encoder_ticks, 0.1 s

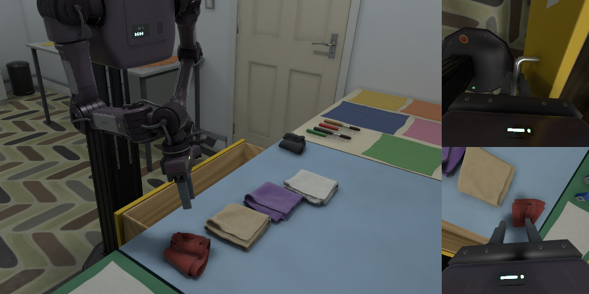R joints 0 -4 8 108 -33 -93 -9, 481 -220 912, 25 0 -97, 54 -83 14, 42. L joints -30 35 -50 103 23 -49 129, 162 145 693, 21 0 -98, 98 0 21, 14. Torso joints 830. Base. Camera 984 -766 1425, -53 72 -45, 80 60 2
2043,2006,2137,3274,1669,988,1944,42,1703,2442,1478,3216,2305,1486,3519,14,830,0,0,2048

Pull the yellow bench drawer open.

2043,2006,2137,3274,1669,989,1945,42,1690,2452,1473,3222,2281,1471,3547,13,831,0,0,2048
